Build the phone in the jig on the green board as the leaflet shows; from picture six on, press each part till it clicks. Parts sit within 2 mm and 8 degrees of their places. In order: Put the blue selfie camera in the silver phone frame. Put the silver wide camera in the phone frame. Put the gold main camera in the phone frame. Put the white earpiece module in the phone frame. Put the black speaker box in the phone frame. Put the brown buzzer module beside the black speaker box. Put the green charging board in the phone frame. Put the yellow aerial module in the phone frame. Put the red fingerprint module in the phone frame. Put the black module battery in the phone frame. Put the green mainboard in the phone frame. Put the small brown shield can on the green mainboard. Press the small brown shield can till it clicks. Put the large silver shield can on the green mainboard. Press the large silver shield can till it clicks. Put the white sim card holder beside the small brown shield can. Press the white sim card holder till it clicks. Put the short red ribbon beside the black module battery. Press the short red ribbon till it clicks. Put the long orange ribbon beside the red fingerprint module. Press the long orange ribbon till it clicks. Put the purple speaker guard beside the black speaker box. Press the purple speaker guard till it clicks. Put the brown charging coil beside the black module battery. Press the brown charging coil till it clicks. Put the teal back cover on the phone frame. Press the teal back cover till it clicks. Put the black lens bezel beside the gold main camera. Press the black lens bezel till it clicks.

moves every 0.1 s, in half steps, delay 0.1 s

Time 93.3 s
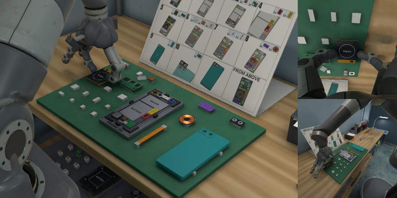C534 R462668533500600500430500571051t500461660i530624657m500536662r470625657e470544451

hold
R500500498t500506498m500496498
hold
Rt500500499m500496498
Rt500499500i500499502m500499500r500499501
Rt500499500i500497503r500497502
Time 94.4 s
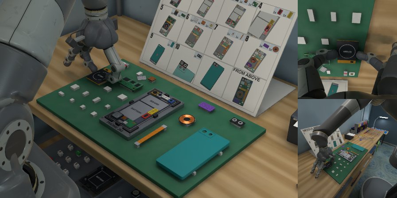C534 R462668533500600500430500571045t500464658i530618662m500533660r470620661e470545451

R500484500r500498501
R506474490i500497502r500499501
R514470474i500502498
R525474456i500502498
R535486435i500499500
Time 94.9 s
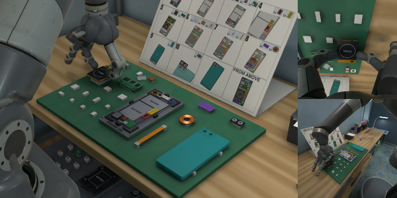C534 R463663530500600500430500571045t500465658i530616664m500533660r470616664e471540447

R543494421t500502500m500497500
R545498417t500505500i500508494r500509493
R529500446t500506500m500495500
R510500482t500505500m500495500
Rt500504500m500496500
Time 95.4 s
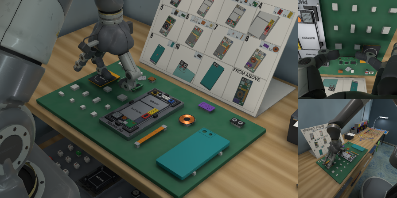C534 R474661512500600501430499572037t500469658i530623658m500529660r470622659e476530435

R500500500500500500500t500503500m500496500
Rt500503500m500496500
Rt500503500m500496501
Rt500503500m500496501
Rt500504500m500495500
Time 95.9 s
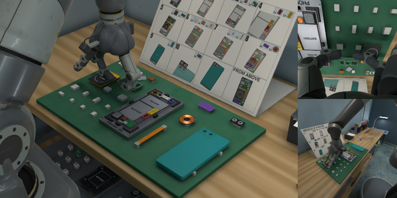C534 R474661512500600501430499572026t500473658i530623658m500523660r470624657e476530435

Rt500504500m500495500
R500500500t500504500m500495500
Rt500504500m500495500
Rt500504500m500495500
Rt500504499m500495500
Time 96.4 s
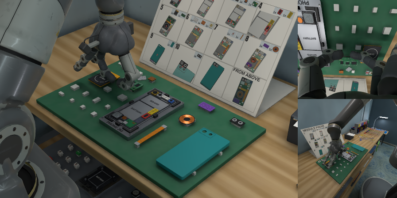C534 R474661512500600500430500571014t500478659i530623658m500516660r470624657e476530435

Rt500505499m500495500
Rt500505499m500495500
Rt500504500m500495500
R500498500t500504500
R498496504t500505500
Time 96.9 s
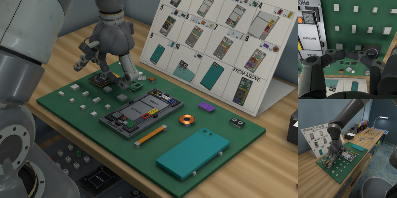C534 R474661512500600500430500571001t500484658i530623658m500508660r470624657e476530435

R496496508t500495500i500502498m500510500
R492498512t500486501m500518500
R488498518t500478500m500525499
R486500524t500480502m500520502
R486500526t500487501
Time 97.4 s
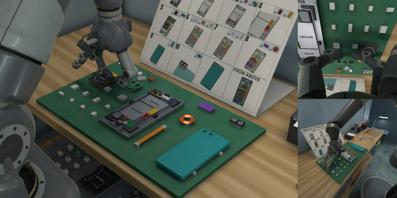C534 R472661515500600500430500571025t500475659i530623659m500523660r470624657e475531436

R484500530t500493501
R482500532
R480500532m500501500
R482500530
R486502528
